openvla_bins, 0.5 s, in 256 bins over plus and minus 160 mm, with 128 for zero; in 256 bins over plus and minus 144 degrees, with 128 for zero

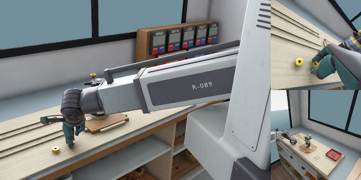R -225 182 973, -3 92 39, -26 -38 88, 16, tips 15 31 121, 23 61 122, 6 64 122, -8 30 74, -17 31 65. Base. Camera 572, 3 -92 -38

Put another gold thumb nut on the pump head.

131 87 115 128 119 124 2 128 128 128 129 129 128 128 128 128 128 127 124 127 128 125 128 128 128
